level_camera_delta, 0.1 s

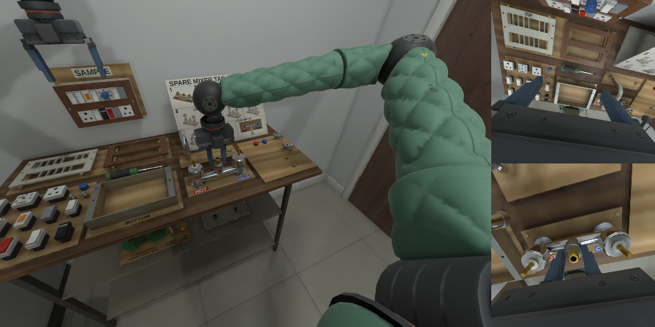R -93 367 474, 0 100 0, 92 0 40, 31. L -470 118 545, 0 100 0, 92 0 39, 110. Base. Head -23 38. Camera 1294, 0 62 78, 100 0 0

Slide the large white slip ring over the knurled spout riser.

R500505500500500500496 L500500500 B500500500
